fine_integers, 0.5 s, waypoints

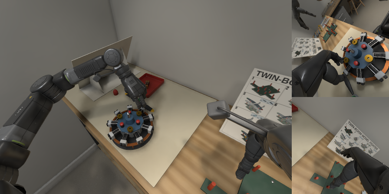R 528 -232 1074, 0 0 -100, 100 0 0, 96, tips 15 -12 123, 21 106 124, 4 106 125, -13 107 122, -28 104 102. L 551 181 968, 17 5 -98, 16 98 8, 35, tips 15 -22 124, 24 -72 125, 7 -72 125, -10 -40 66, -22 -39 59. Base. Camera 282 -162 1398, 51 53 -68, 67 -74 -8
52765,-23167,107362,-22201,-22195,9,9600,1494,-1203,12307,2111,10564,12424,395,10633,12533,-1255,10668,12163,-2815,10436,10223,55110,18147,96764,2427,29634,937,3482,1508,-2220,12416,2386,-7173,12505,652,-7230,12523,-980,-3999,6572,-2154,-3884,5945,0,0,0

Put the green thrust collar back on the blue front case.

52755,-23108,107381,-22203,-22199,13,9600,1492,-1200,12307,2113,10562,12425,393,10631,12533,-1256,10666,12164,-2816,10434,10224,61420,25299,92194,-7001,30358,269,3483,1504,-2231,12418,2397,-7131,12514,649,-7206,12459,-985,-3995,6555,-2099,-3886,5923,-2,0,1
